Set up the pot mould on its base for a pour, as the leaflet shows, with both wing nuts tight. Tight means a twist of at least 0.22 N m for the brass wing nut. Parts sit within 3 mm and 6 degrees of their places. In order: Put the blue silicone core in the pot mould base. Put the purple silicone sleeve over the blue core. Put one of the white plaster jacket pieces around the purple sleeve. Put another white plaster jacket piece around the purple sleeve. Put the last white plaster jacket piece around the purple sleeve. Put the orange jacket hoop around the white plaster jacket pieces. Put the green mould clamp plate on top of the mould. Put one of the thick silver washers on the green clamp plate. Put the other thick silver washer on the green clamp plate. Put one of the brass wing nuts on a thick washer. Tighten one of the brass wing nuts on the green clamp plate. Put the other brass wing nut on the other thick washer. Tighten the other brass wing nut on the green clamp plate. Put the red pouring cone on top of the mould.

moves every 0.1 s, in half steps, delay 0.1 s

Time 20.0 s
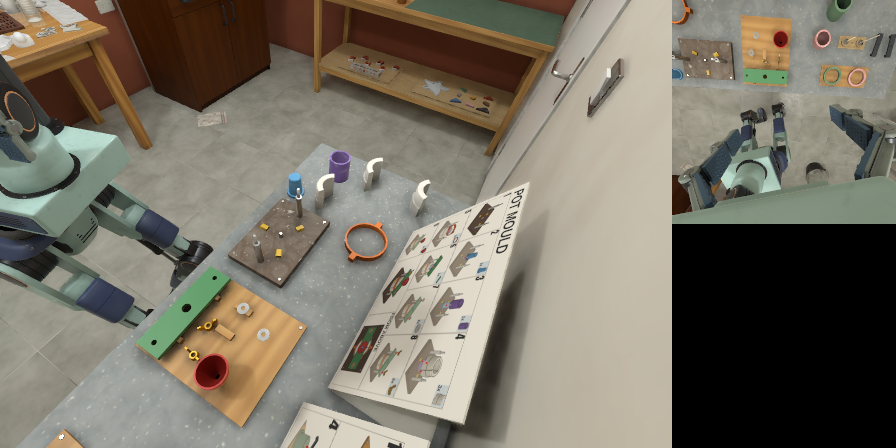C552 R413561303501600500480500402138e353501367

hold
B502502500
B508507500
B516515500
B524522500
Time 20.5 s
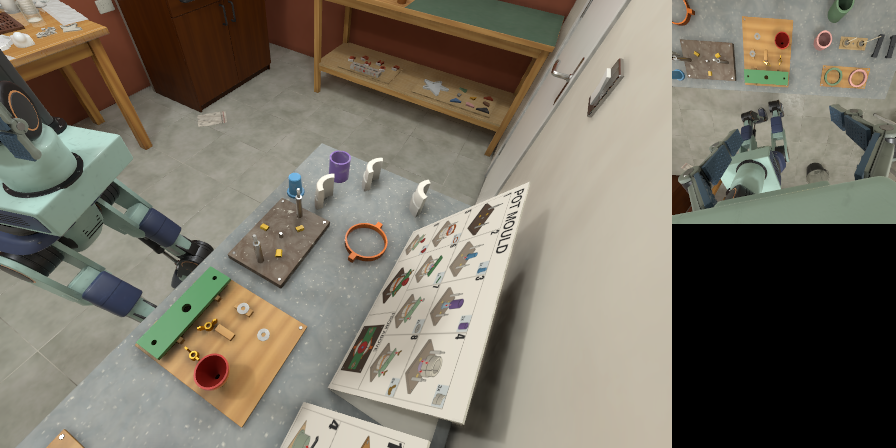C552 R415561304501600500480500402138e355501368

B530527500
B534530500
B536532500
B537533500
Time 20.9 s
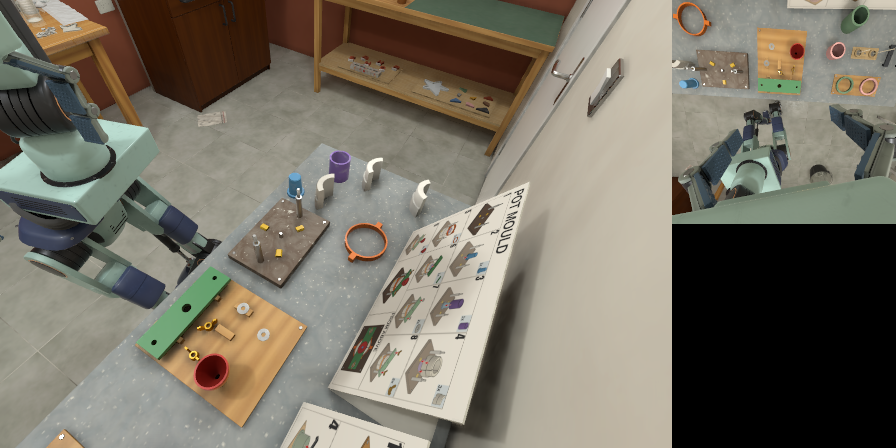C552 R431561314501600500480500402138e369501377

B535531500
B530527500
B525523500
B518516500
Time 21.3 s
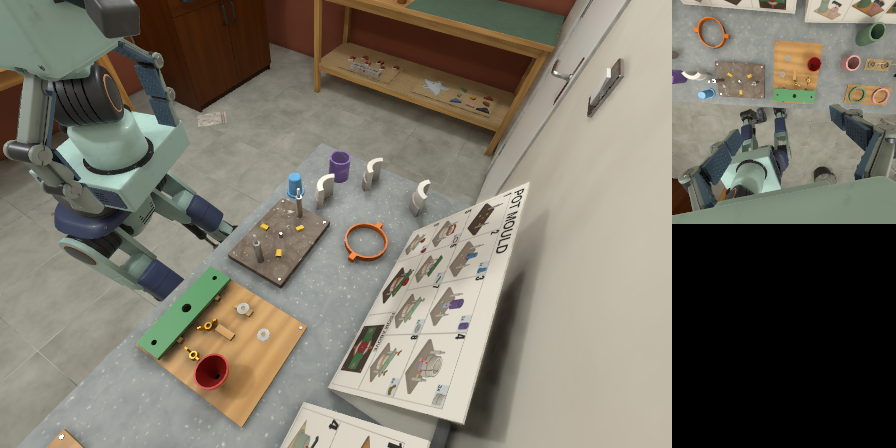C552 R448561324500600500480500402138e386501387

B510509500
hold
hold
hold
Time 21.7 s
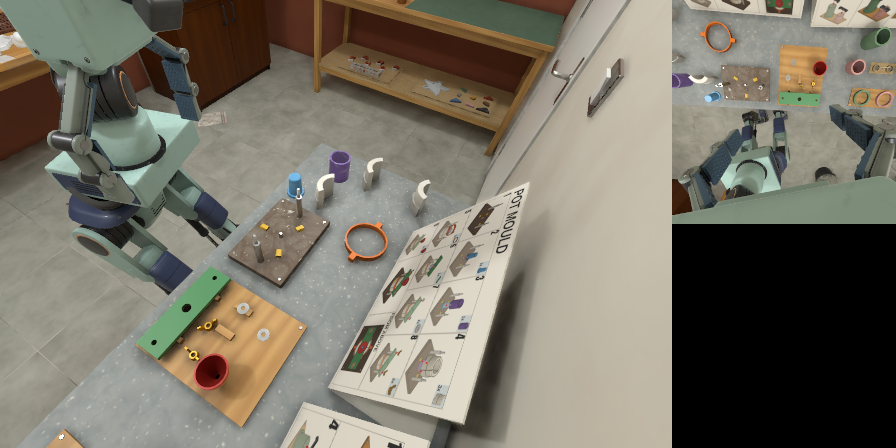C552 R452561326500600500480500402138e393501391

hold
hold
hold
R518508499
R537518501500498500490
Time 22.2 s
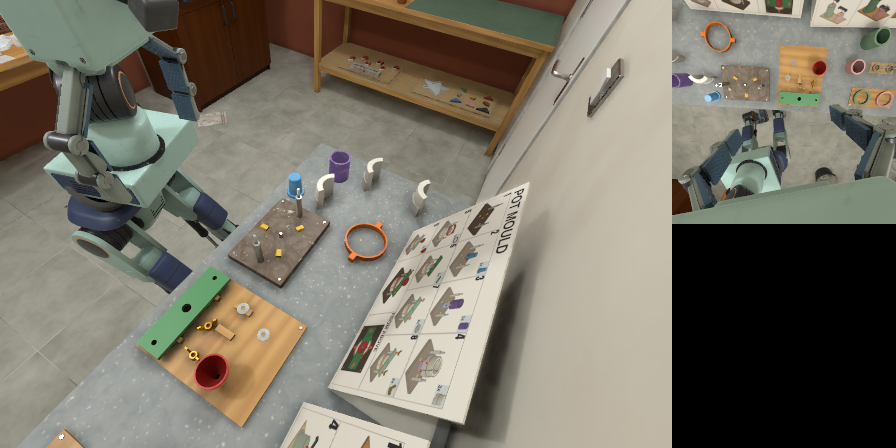C552 R452561326501600500480500402138e392501390

R558534516500496500500
R567546539500494500478
R569554561500494500500
R566558574500494500478
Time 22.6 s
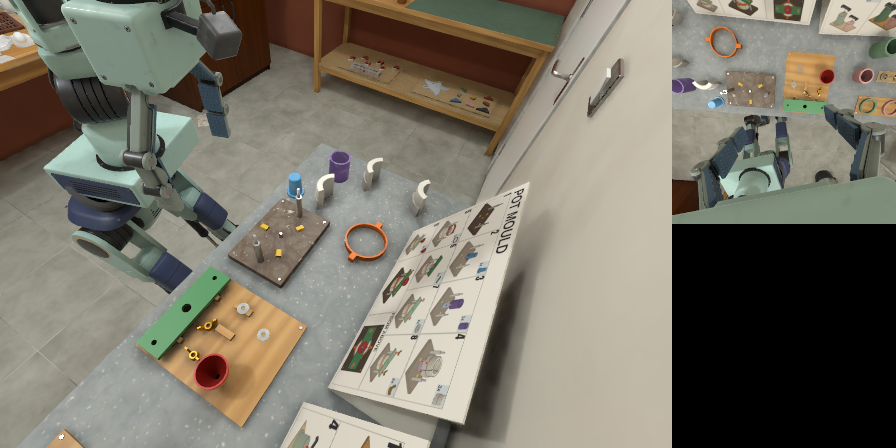C552 R461567329501600500482501402126e396502386

R558558582500494498500
R553558588500492498478
R545558590500494498500
R537558592500494500480
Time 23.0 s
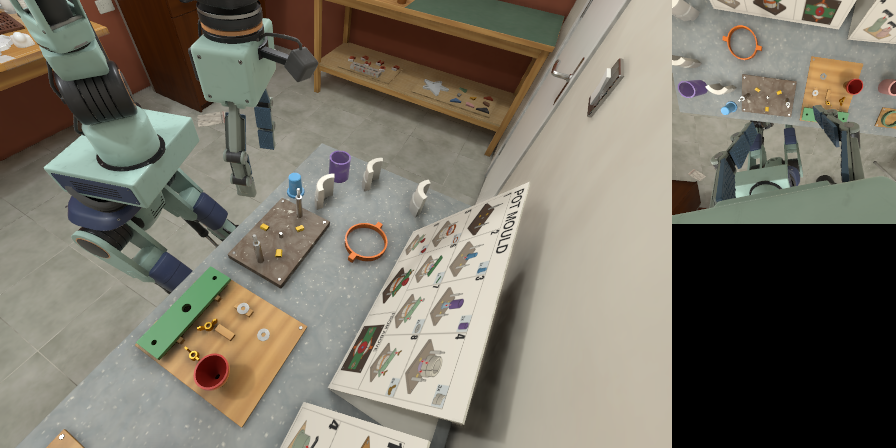C552 R476581348500600500488500401094e399502388

R530560594500494500500
R524562597501494498480
R514564596501494498500
R504564596500494500487
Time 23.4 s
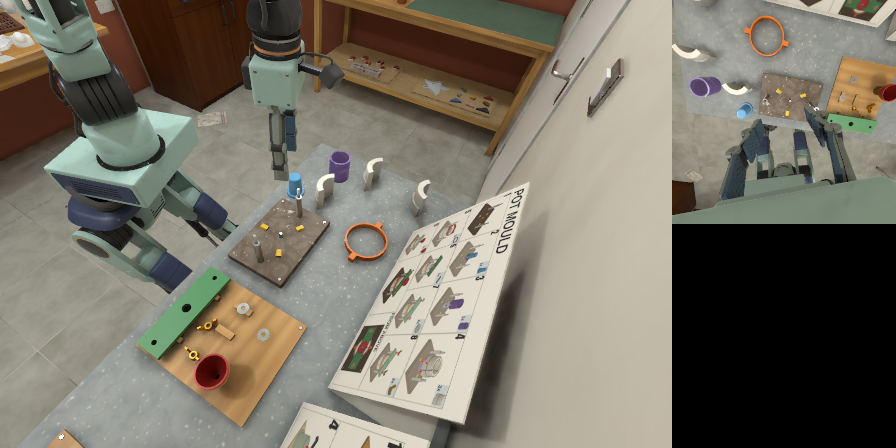C552 R484594368500600500492500400068e401502390

R494568592500494500500
R487570588501494498500
R478570578
R477568566502496500500
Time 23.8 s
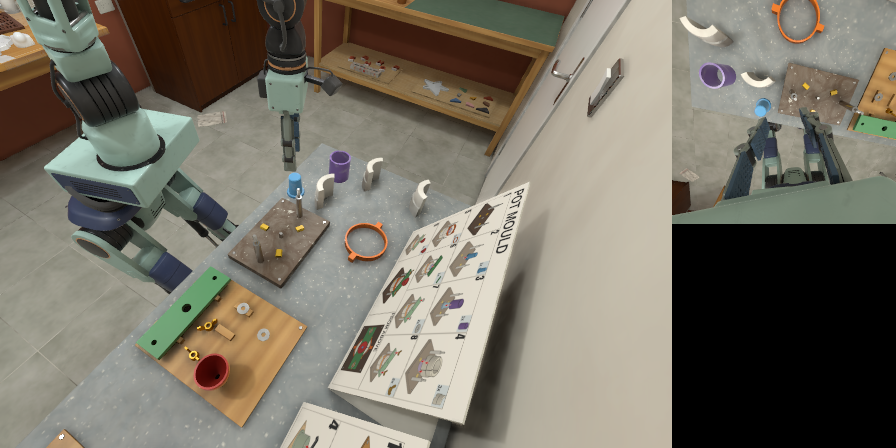C552 R483610389500600499496499400055e403502393

R491572554502496500500e532510482
R507574544502496500500e550518469
R511564528
R506550517
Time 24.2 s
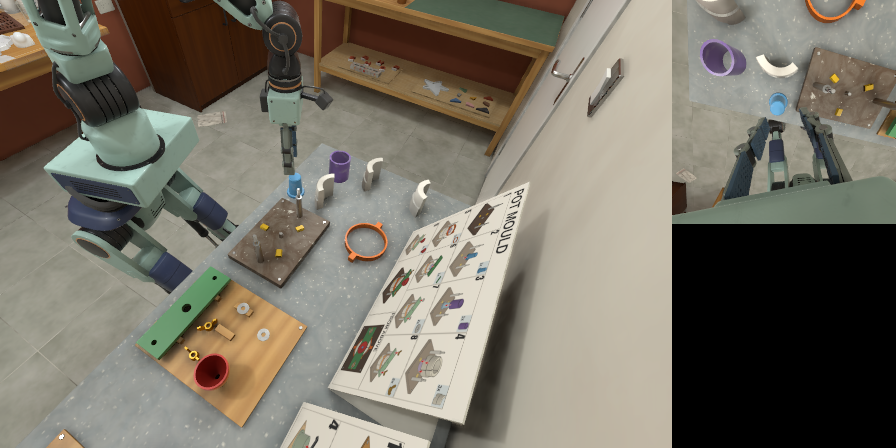C552 R481625401500600500499500400055e410504390

R501524506
R500508500
hold
hold
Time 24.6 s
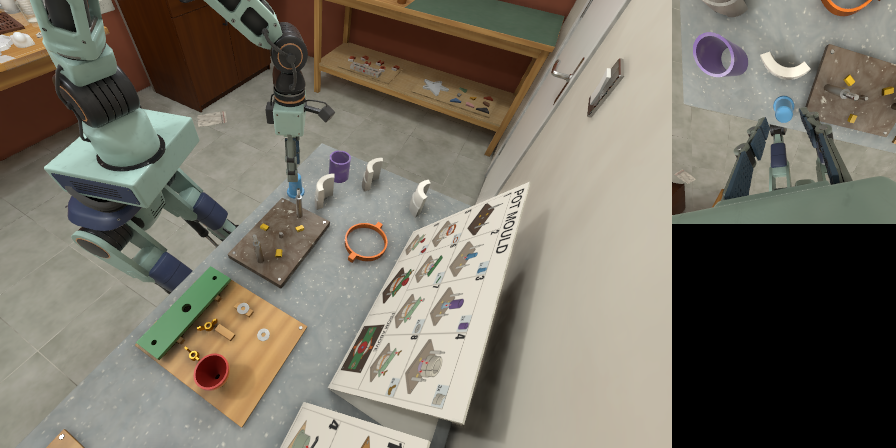C552 R482632403500600500499500400055e416506387

hold
hold
R500510500
R502524501
R502536501
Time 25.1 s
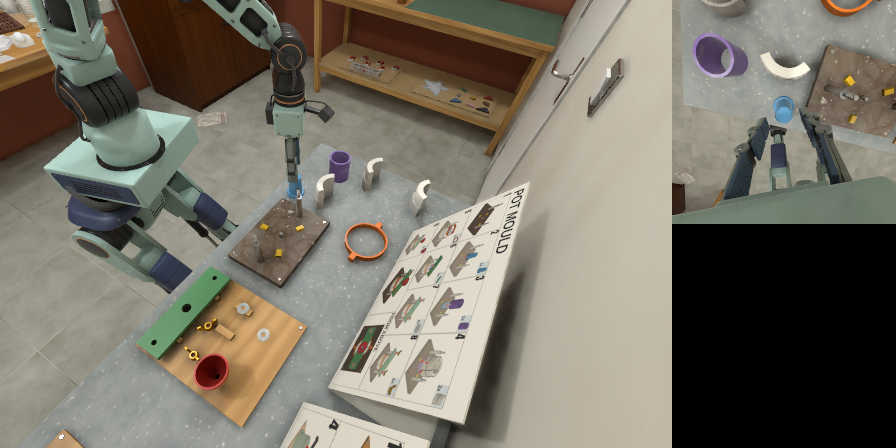C552 R482632403500600500499500400055e416507387

R500540502
R500536500
R500528500498498499474
R500516500
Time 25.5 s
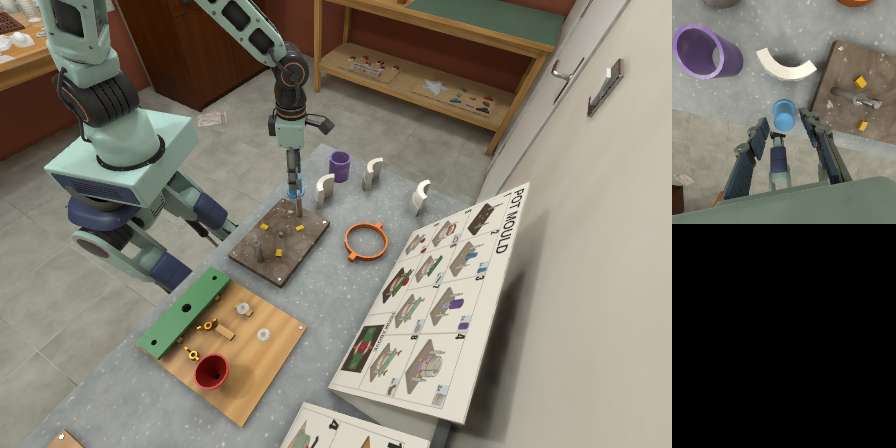C552 R482641403500600500499500400055e422509385

R500506500500500500500
hold
hold
R500482500
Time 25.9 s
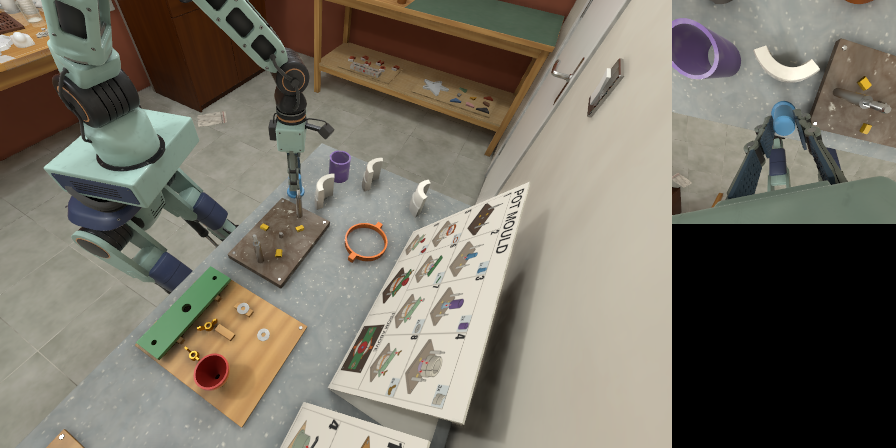C552 R482643403500600500500500400034e423510385

R499458496500500500494
R500428490
R497408478
R495402462500498502500
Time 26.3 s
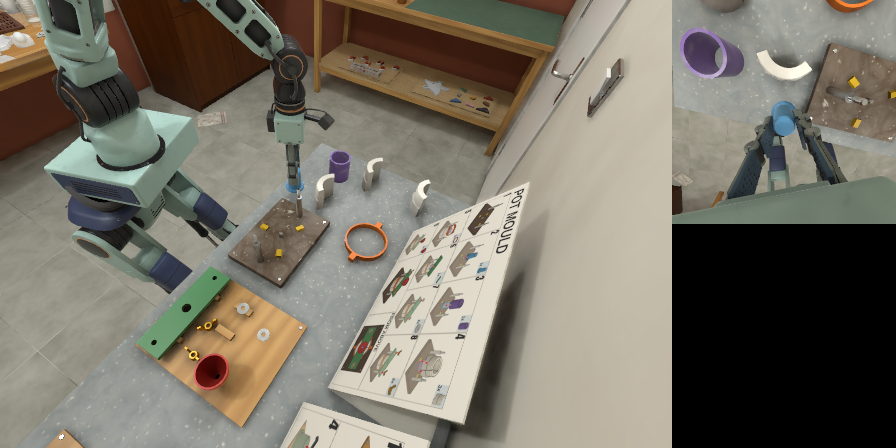C552 R482635402501600500500500400034e417507387

R495406448
R501420432500498502500
R504438417498496500500
R496462402498494500500
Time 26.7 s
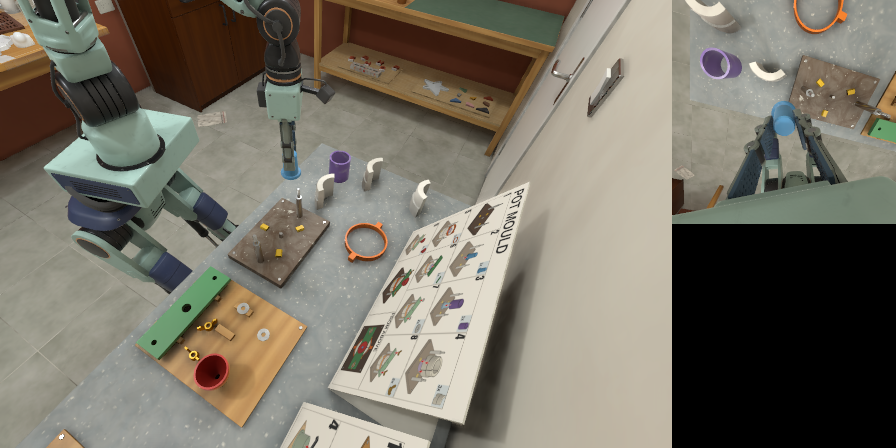C552 R481616393500600500501500400034e404502392

R485484399
R480512410500496500500
R478540429
R485568448498498500500e518512456
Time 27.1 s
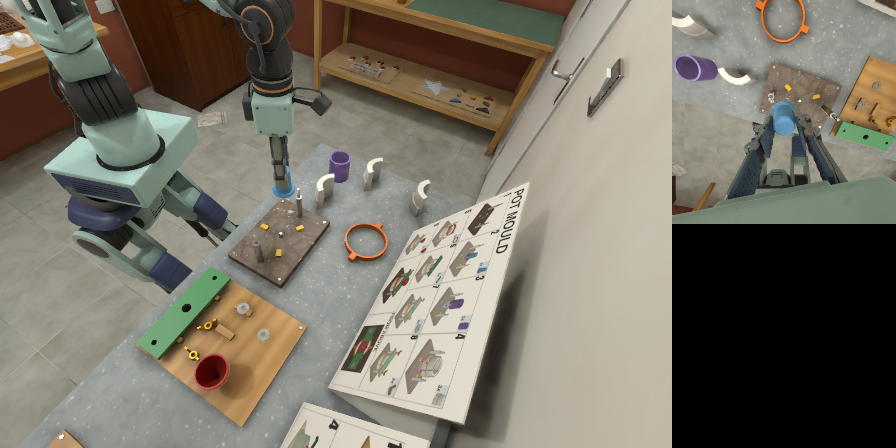C552 R479611371500600500505500400034e402502389

R492582461498498500500
R497572478498498500500
R499552494
R500524500
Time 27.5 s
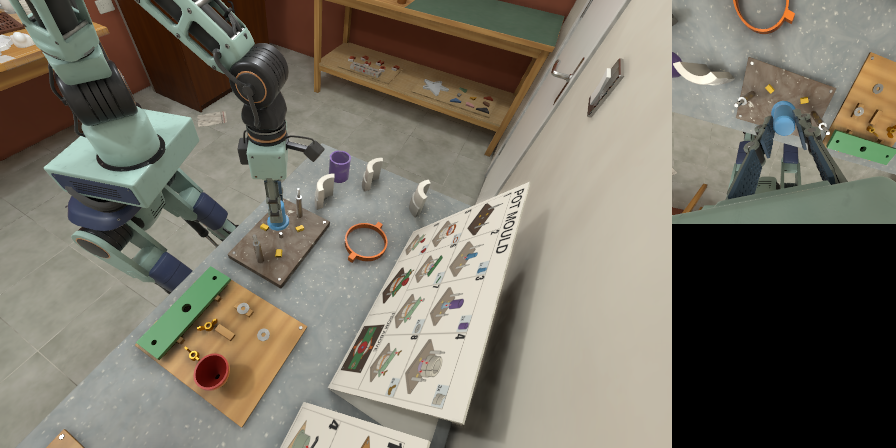C552 R476626362500600500506500400034e407506379

R500508500
hold
hold
R502512501
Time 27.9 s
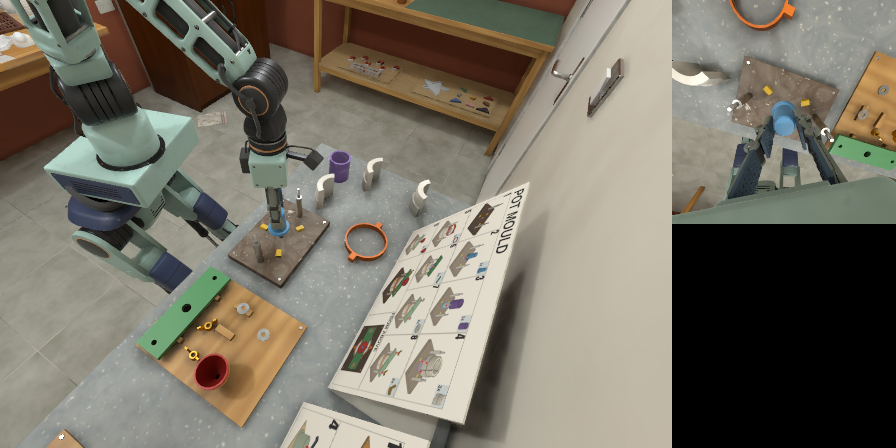C552 R476630361500600499506499400034e408506378

R502524501
R502532500502500500500
R500530500
R500526502
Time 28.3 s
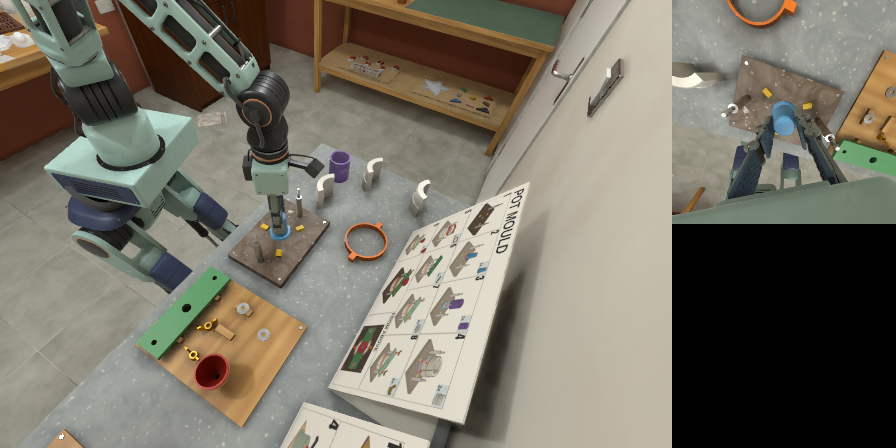C552 R477635361500600500506500400034e411508376

R500522502
R500512500
hold
R500500500
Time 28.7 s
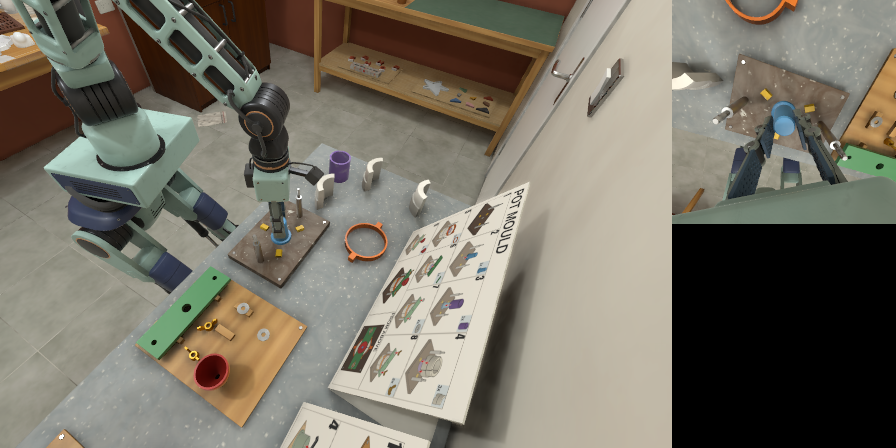C552 R477639362500600500506500400034e413509374

hold
R500500500500500500516
hold
hold
hold
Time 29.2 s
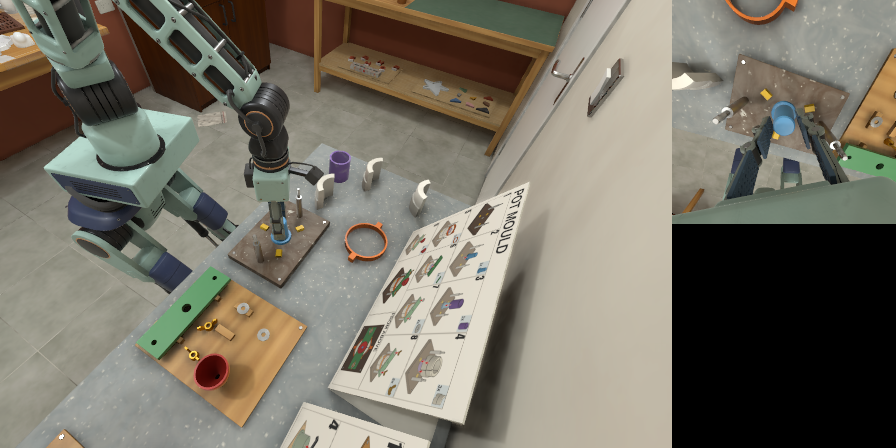C552 R477639362500600500506500400047e413509374

hold
hold
R500480500
R502456501
R507430511
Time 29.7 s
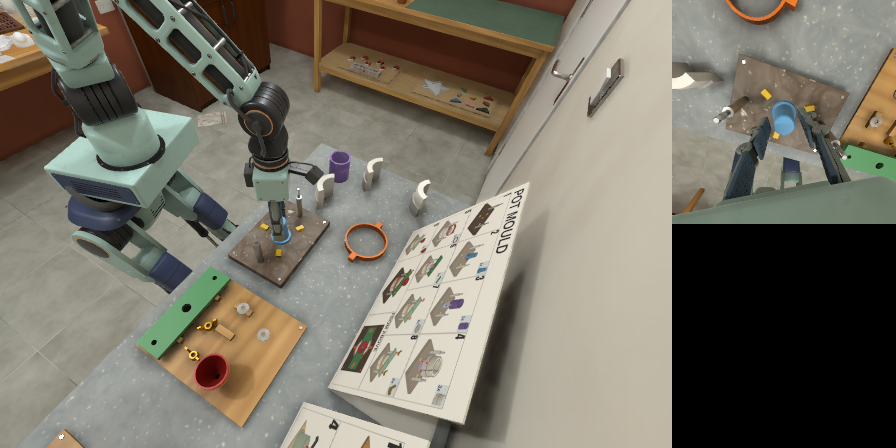C552 R477637362500600500506500400050e412509375

R515416527500498500507
R531424556500494500500
R548444583500492500512
R557468597500490502500
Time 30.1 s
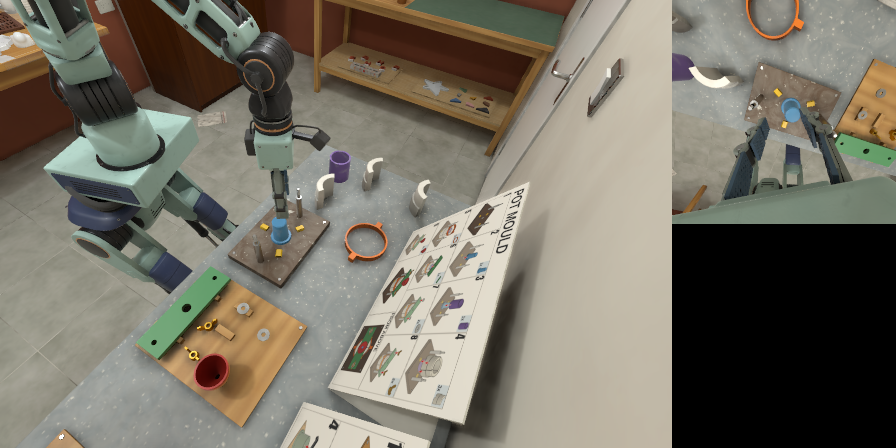C552 R481621368501600500508500400057e407505383

R561484602500490502510e543514498
R561498604500490500500e554520493
R562508606500490500510
R562518608502490500500
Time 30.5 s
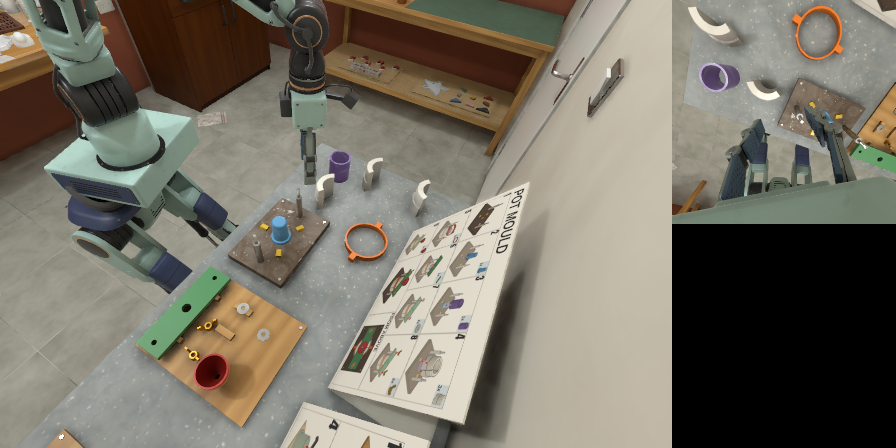C552 R493616390500600499516499401072e415507384

R561526604501490498500
R557536595501492498500
R551544586501492498500
R534546560
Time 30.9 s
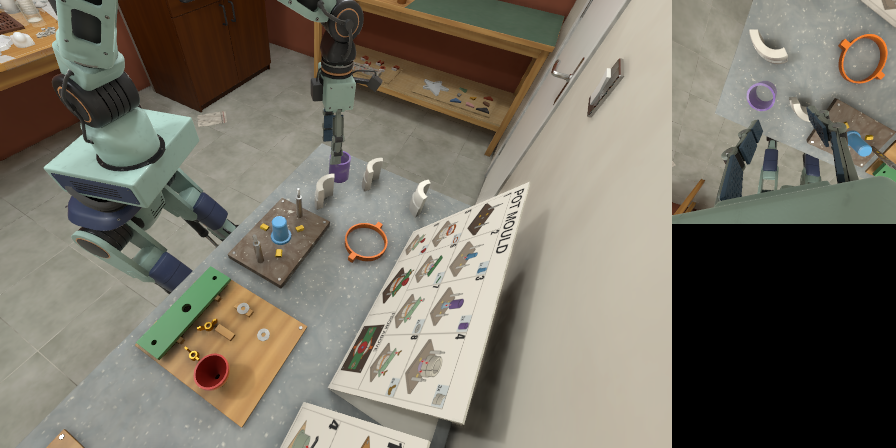C552 R506622413499600499522500403080e432515386

R518540531501498498500
R506524509501498498500
hold
hold
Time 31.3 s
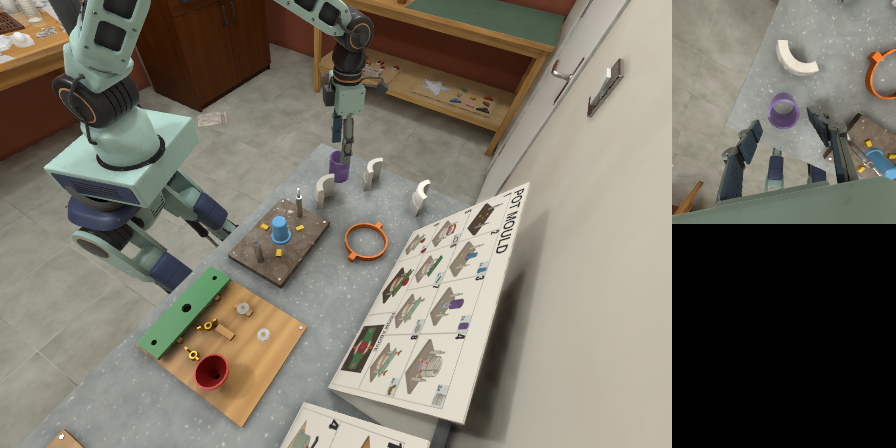C552 R511630421500600500525500403080e440520389

hold
R502512501
R504526501
R502536501
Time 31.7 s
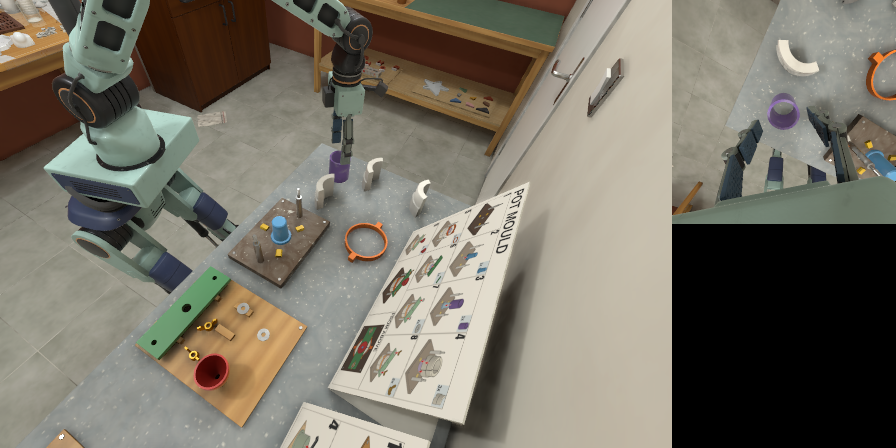C552 R511631421500600500525500403080e440520389

R502538500
R500534500
R500528500500500500468
R500518500
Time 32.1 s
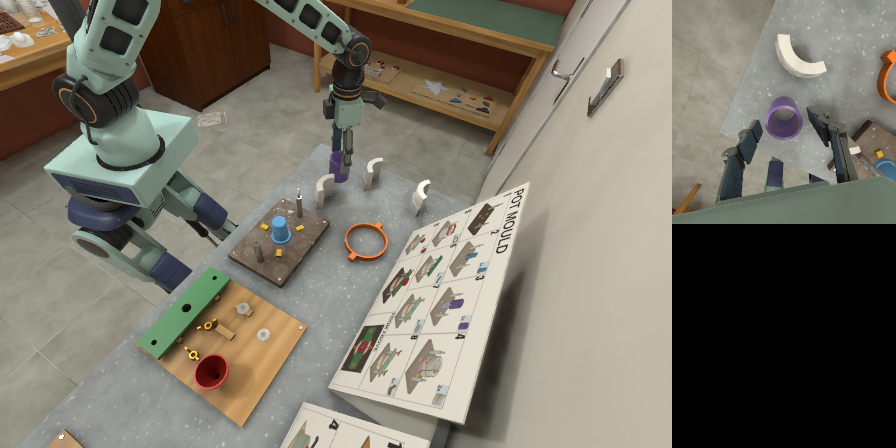C552 R512638421500600500525500403080e444523389

R500508500
R500502500
hold
hold
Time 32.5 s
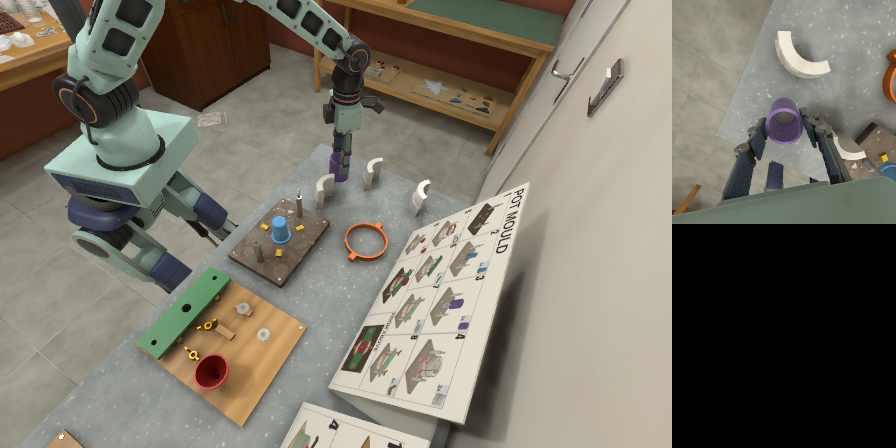C552 R512641421500600500525500403055e445524389

hold
hold
hold
R500482498
R497460497
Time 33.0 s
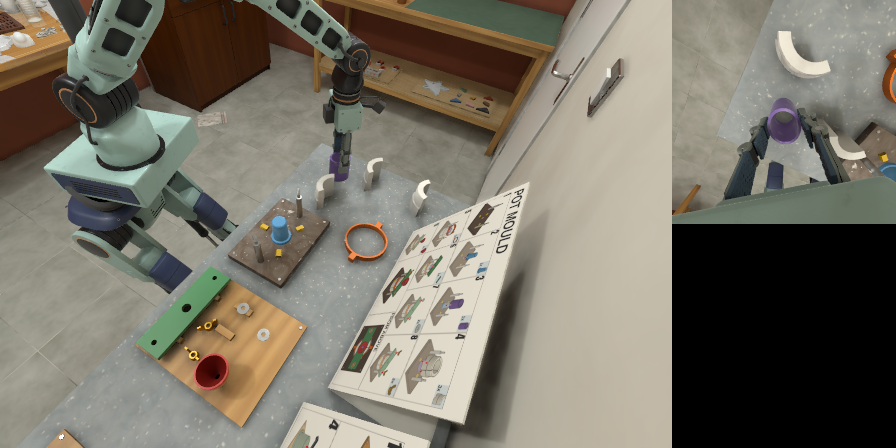C552 R512641421500600500525500403048e445524389

R492432485500504500500e466474488
R485414473500508500500
R474410453500510500500
R464414439500512502500
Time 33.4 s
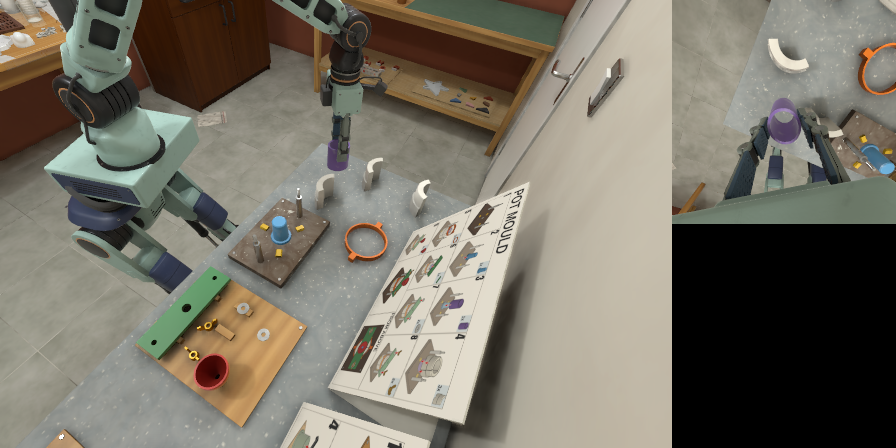C552 R510625417501600500522500402048e437518387

R457428426500516502500
R453438419500518502500
R449450412500520502500
R447460406500520502500
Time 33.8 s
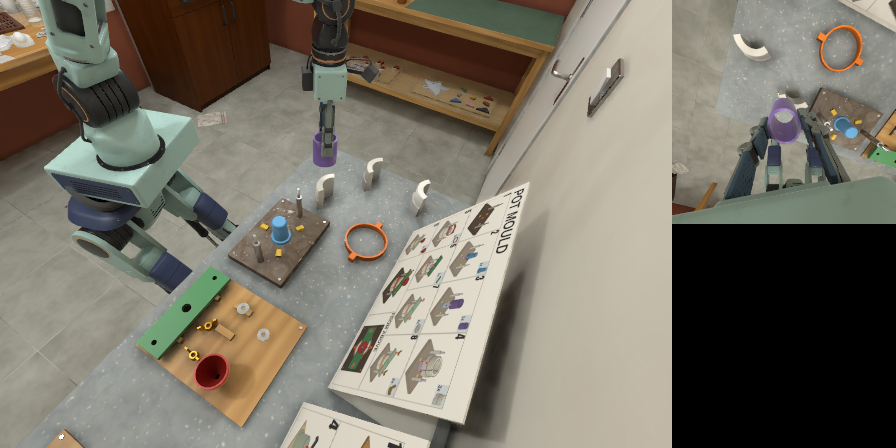C552 R500610401501600500510500400048e421509386

R445472405500520502500
R443482405499522502500
R442496401499522502500
R445512405499520502500
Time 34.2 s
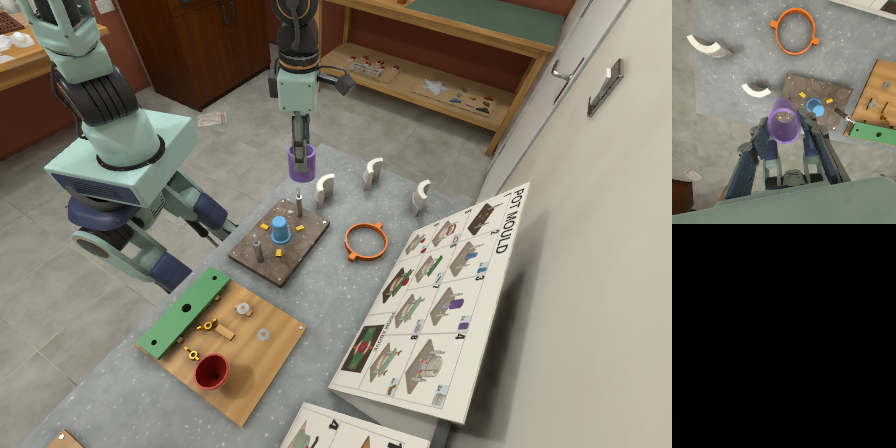C552 R488604380500600501494501400048e407504388

R452536417500518500500
R460552432500516500500
R475554457
R489544482499504502500
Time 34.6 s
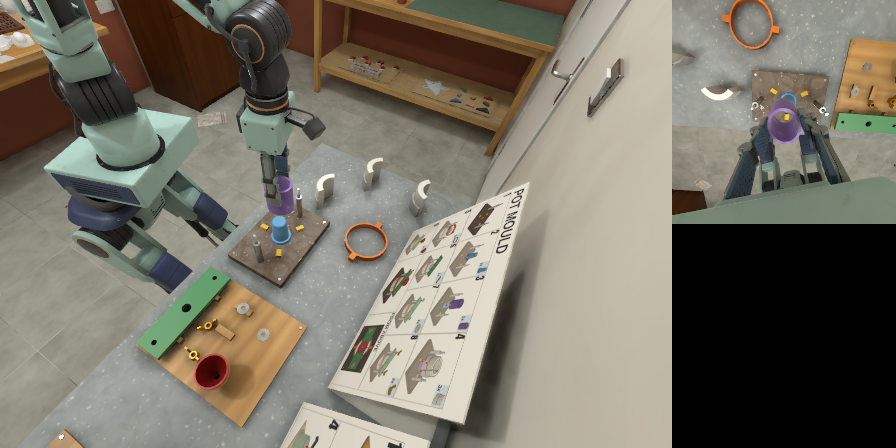C552 R478613363500600501481501402048e403503387

R497524497
R500506500498500500500
hold
hold
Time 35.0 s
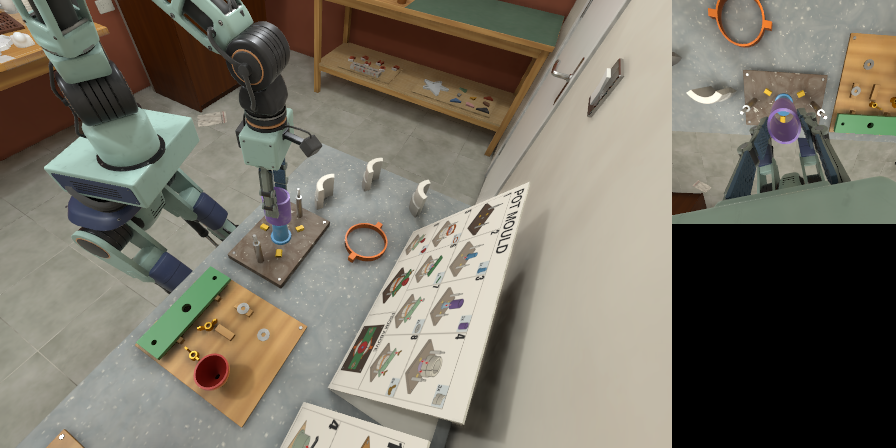C552 R477617361499600501480501402048e405504384

R500500500
R500502500
R500516500
R500532500
R500546500e515510476
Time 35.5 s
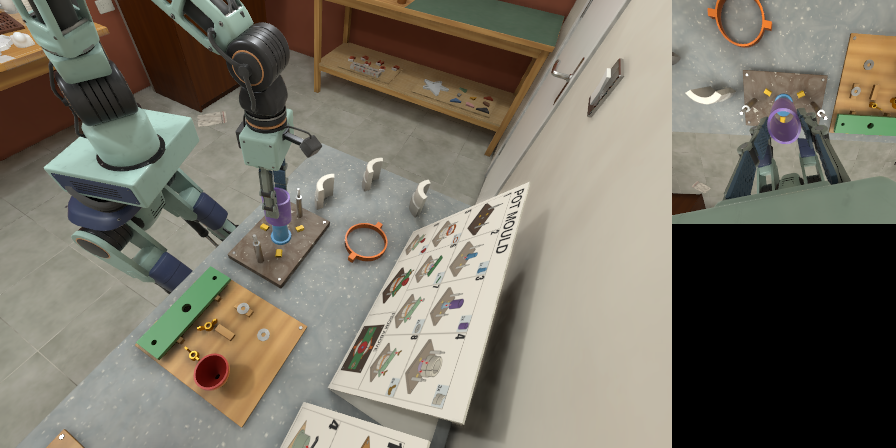C552 R477618361500600500480500402048e405504384

R500552502500500498500e518512473
R500554500
R500550500
R500540500
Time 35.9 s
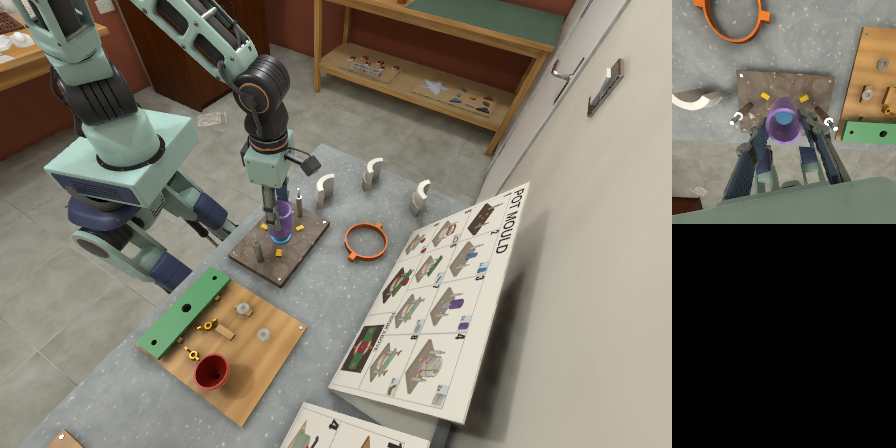C552 R477630362500600500480500402052e409506378

R500528502
R500514502
R500508500
hold
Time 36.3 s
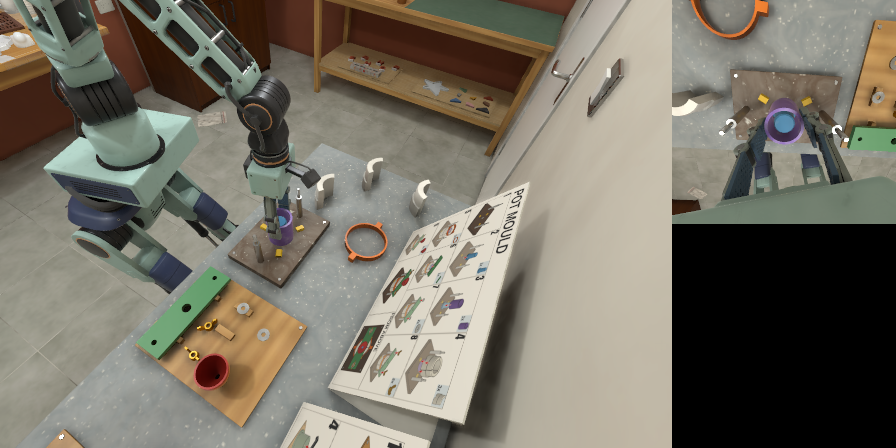C552 R477636362500600500480500402056e413508376

hold
hold
R500500500500500500515
hold
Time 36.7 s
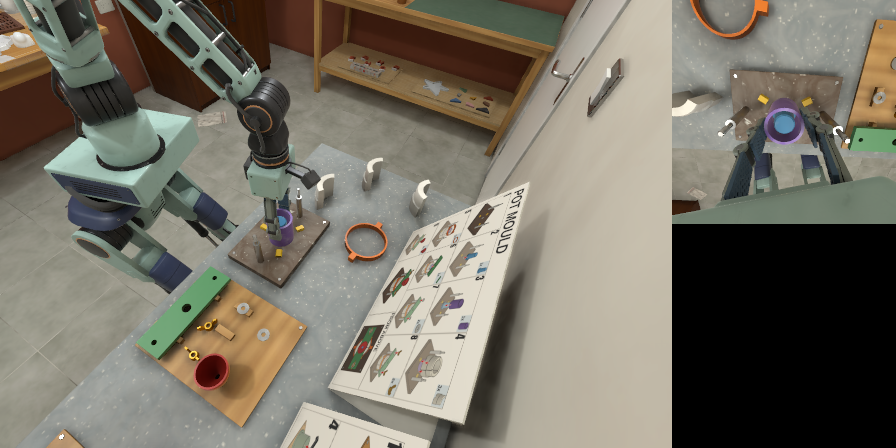C552 R477637362500600500480500402057e413508376

hold
hold
hold
hold
R500480500
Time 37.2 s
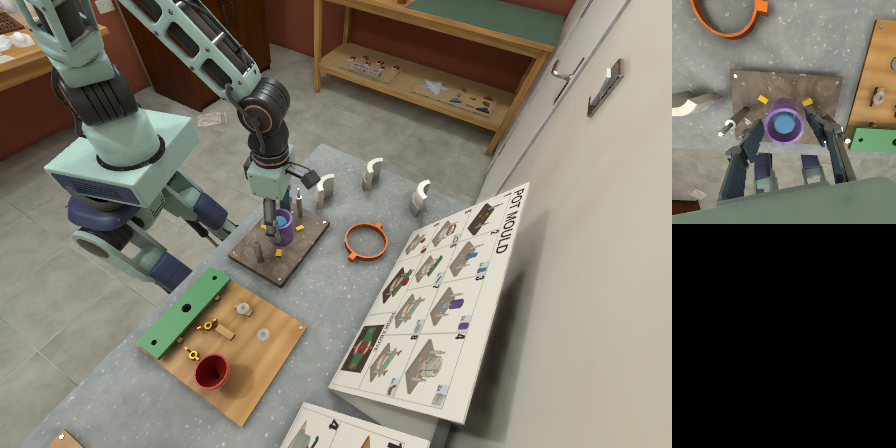C552 R477637362500600500480500402072e413508376

R502458500
R511436503
R528426512500502498503
R559434522497502497500
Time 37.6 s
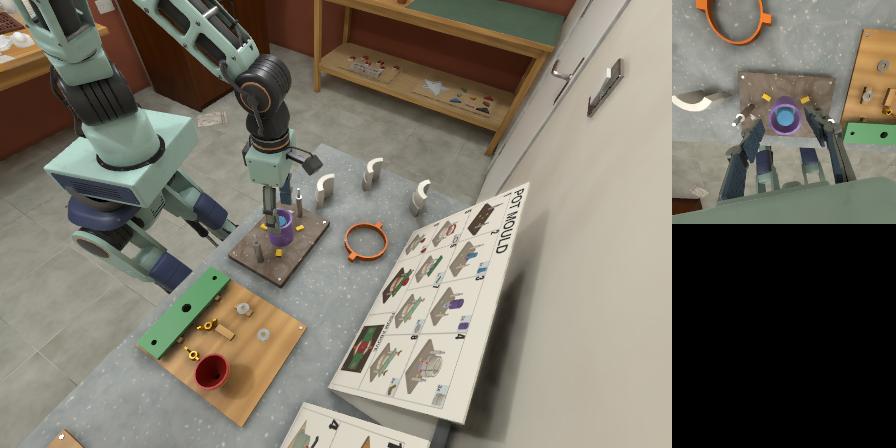C552 R479626362501600500480500402072e409506379

R587450534497504497507
R605468540499506496500
R612482542499506494505
R612492544498504492500
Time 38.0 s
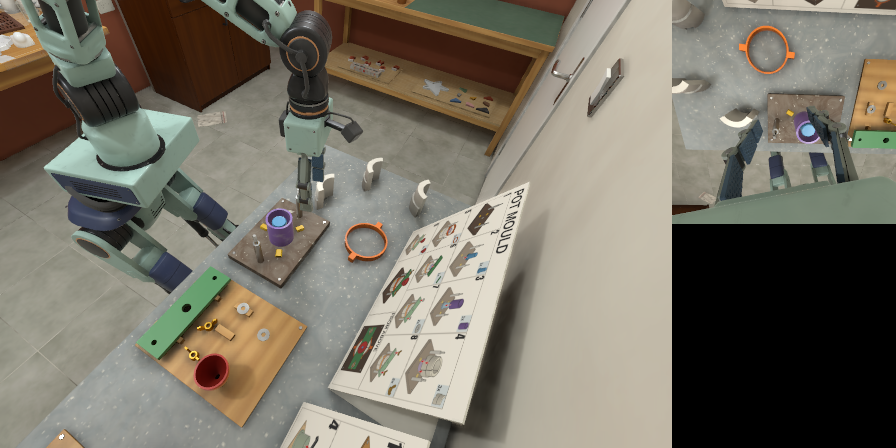C552 R498616369504600498477499403081e415508380

R613498546498504492504
R612504544498504492500e577546495
R612508542498506492505
R612514542498506492500
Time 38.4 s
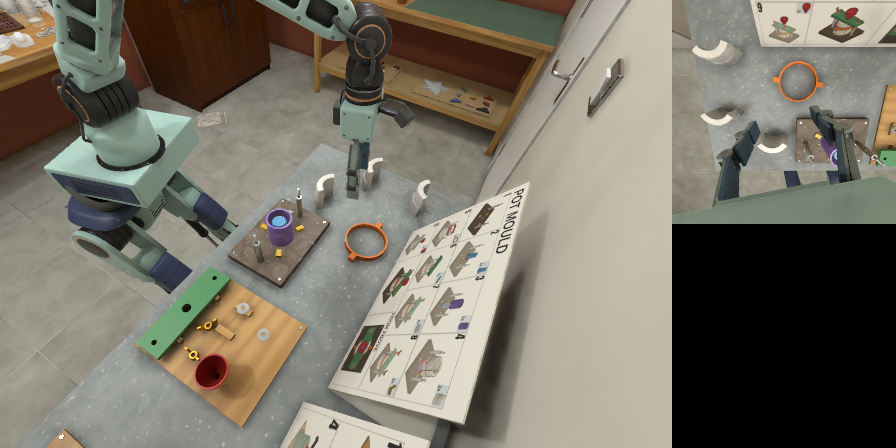C552 R523616379507600497473499404090e432517379

R612518544498504490500
R610524543498504490500
R607528541500504490500
R602538538500504492500
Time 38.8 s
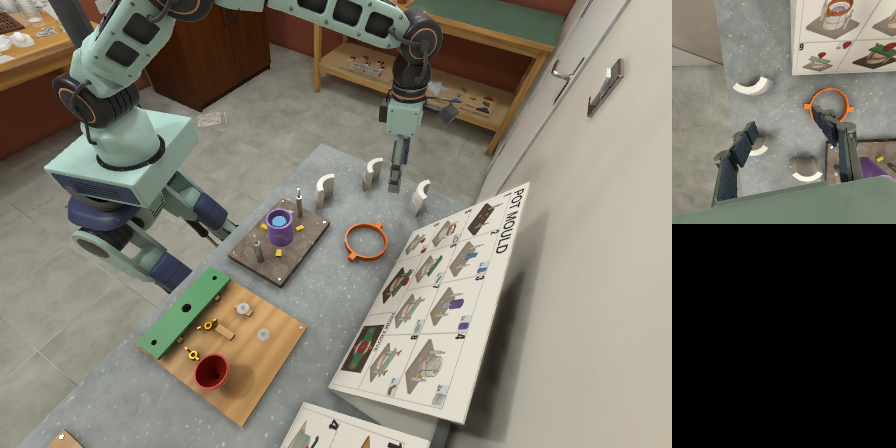C552 R546620388512599495469499405094e450531383

R591544535498504492503
R564546523498502492503
R536538512499500494503
R515520502
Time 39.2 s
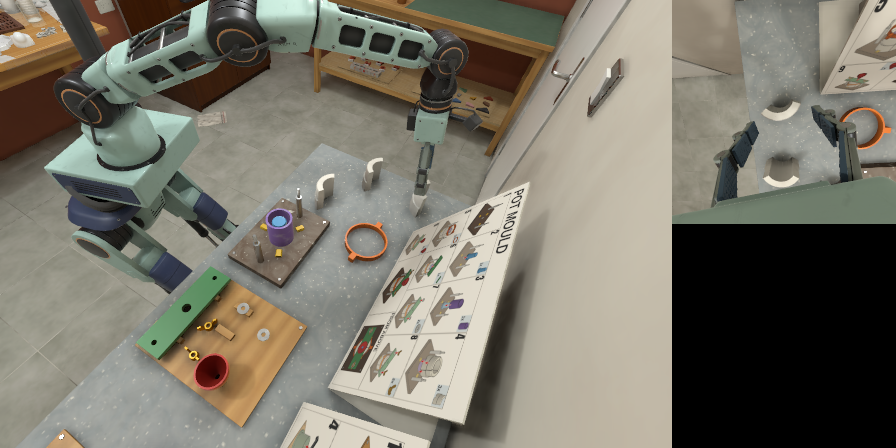C552 R563629395515599494467499406094e465550391

R506508500
hold
hold
hold
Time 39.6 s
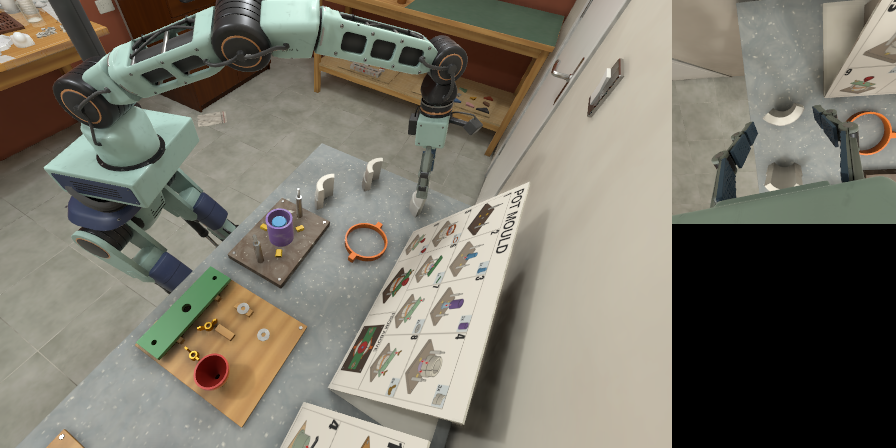C552 R564631395516598494467499406097e466552392

hold
R500512500502502500500
R502524500
R502534500
R502538500
